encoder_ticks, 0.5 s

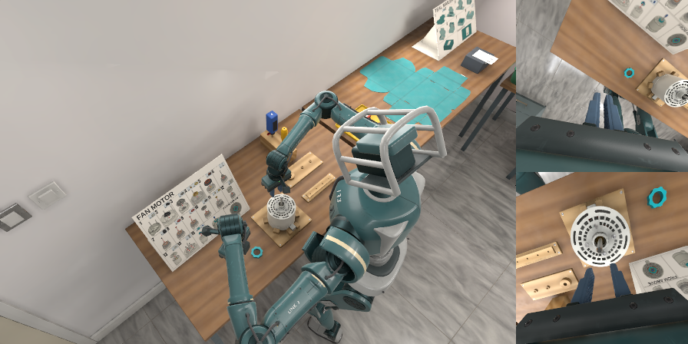R joints 92 17 -99 105 -91 81 -73, 388 -5 950, 1 0 -100, 33 94 0, 30. L joints 119 82 -101 128 -76 101 -127, 321 332 1079, 0 0 -100, 10 -99 0, 9. Torso joints 422. Base. Camera -11 625 2147, 35 -46 -82, -83 -56 -4
3093,2243,921,3238,1011,2972,1214,30,3400,2981,897,3504,1185,3198,601,9,422,0,0,2048

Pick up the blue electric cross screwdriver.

3159,2411,961,3169,1092,3041,1309,66,3399,2981,897,3504,1185,3198,601,9,422,0,0,2048
